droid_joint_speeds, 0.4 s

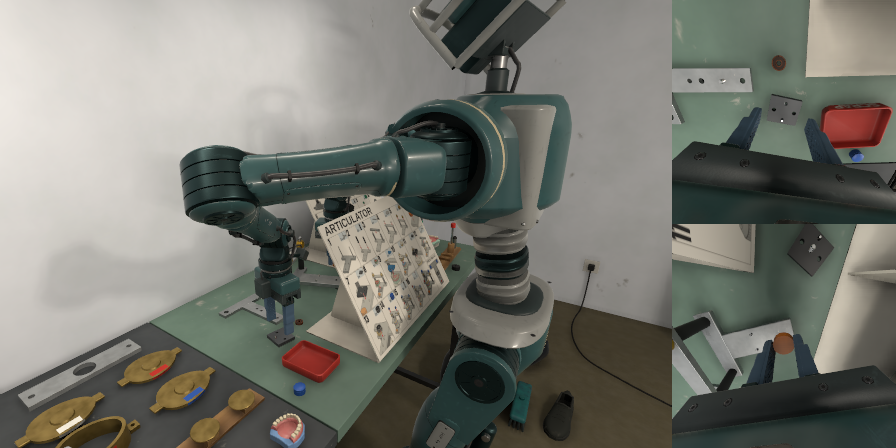R joints 87 16 -111 97 -96 70 151, 409 -29 74, -1 -2 -100, -93 -37 1, 26. L joints 90 56 -124 115 -105 60 -42, 368 256 45, -1 0 -100, -97 25 1, 61. Torso joints 483. Base. Camera -141 768 510, 54 -78 -32, -82 -57 -1

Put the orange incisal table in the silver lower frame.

[-0.08, -0.09, -0.03, -0.11, -0.06, -0.05, 0.05, 0.99, 0.00, 0.00, 0.00, 0.00, 0.00, 0.00, 0.00, 0.44, 0.000, 0.000, 0.000, 0.000]
